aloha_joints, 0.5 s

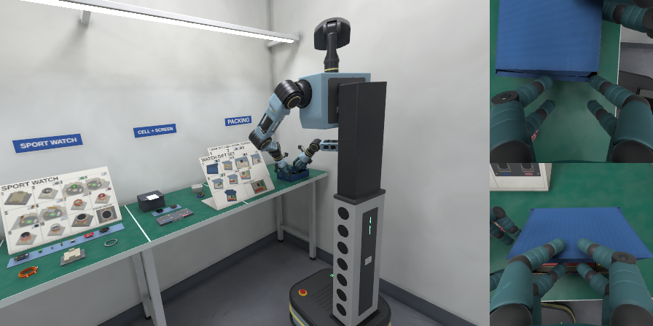R joints -14 13 -21 108 -8 -48 112, 463 -151 95, 69 9 -72, 13 -99 0, 14, tips 19 -15 131, 19 15 131, -19 15 131, -19 -14 131. L joints 43 12 -75 66 60 -53 59, 466 -43 54, 8 -41 -91, -98 -20 1, 43, tips 19 30 130, 19 -30 131, -19 -30 131, -19 30 131. Torso joints 862. Base. Camera -707 881 506, 86 -46 -23, -48 -87 -8
[0.752, 0.211, -1.312, 1.147, 1.042, -0.920, 1.031, 0.39, 0.019, 0.030, 0.130, 0.019, -0.030, 0.131, -0.019, -0.030, 0.131, -0.019, 0.030, 0.131, -0.247, 0.232, -0.362, 1.881, -0.140, -0.830, 1.954, 0.12, 0.019, -0.015, 0.131, 0.019, 0.015, 0.131, -0.019, 0.015, 0.131, -0.019, -0.014, 0.131, 0.862, 0.000, 0.000, 0.000]

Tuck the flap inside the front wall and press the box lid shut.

[0.750, 0.203, -1.315, 1.132, 1.038, -0.915, 1.029, 0.41, 0.018, 0.031, 0.132, 0.019, -0.031, 0.131, -0.019, -0.029, 0.132, -0.019, 0.031, 0.131, -0.257, 0.223, -0.359, 1.825, -0.156, -0.768, 1.961, 0.12, 0.019, -0.015, 0.131, 0.019, 0.015, 0.131, -0.019, 0.015, 0.132, -0.019, -0.015, 0.131, 0.861, 0.000, 0.000, 0.000]
